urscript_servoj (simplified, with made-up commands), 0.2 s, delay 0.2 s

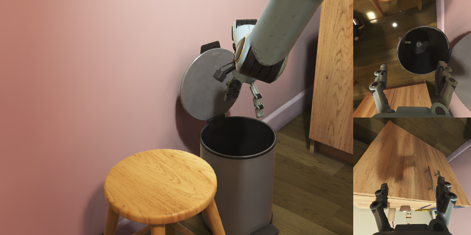R joints 28 -4 120 -4 -108 -2, 548 -226 746, 50 0 -87, 0 100 0, 104. L joints 25 21 65 21 -82 -55, 486 424 448, 1 0 -100, 72 70 0, 104. Torso joints 249. Camera -890 306 1234, 84 19 -51, 20 -98 -4
right: servoj([0.4811, -0.0710, 2.0882, -0.0737, -1.8777, -0.0354])
right: rq_move(0)
left: servoj([0.4403, 0.3708, 1.1354, 0.3632, -1.4276, -0.9550])
left: rq_move(0)
set_torso([0.249])

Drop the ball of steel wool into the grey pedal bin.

halt
